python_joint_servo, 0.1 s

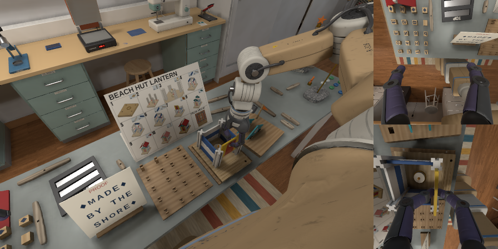R joints 101 67 -126 115 -65 -5 -42, 286 -423 138, -3 1 -100, -100 7 3, 0, tips 0 -9 145, 0 8 146. L joints 121 31 -102 115 -83 25 -97, 346 222 345, 0 0 -100, 0 -100 0, 126, tips 0 75 146, 0 -74 147. Torso joints 606. Base. Head -38 48. Camera 78 -49 678, 52 -41 -75, -62 -79 0
right.servo_j([1.770, 1.178, -2.207, 1.998, -1.134, -0.095, -0.730])
right.gripper.move(0.000)
right.move_thumb(0.000, -0.009, 0.145)
right.move_index(0.000, 0.008, 0.146)
left.servo_j([2.116, 0.548, -1.778, 2.012, -1.450, 0.442, -1.699])
left.gripper.move(0.126)
left.move_thumb(0.000, 0.075, 0.146)
left.move_index(0.000, -0.074, 0.147)
torso.move(0.606)
base.move(0.000, 0.000, 0.000)
head.move(-0.665, 0.840)

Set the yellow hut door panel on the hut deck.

right.servo_j([1.660, 1.167, -2.177, 1.951, -1.072, -0.139, -0.766])
right.move_thumb(0.000, 0.006, 0.137)
right.move_index(0.000, -0.016, 0.133)
left.servo_j([2.121, 0.548, -1.776, 2.010, -1.453, 0.449, -1.701])
torso.move(0.604)
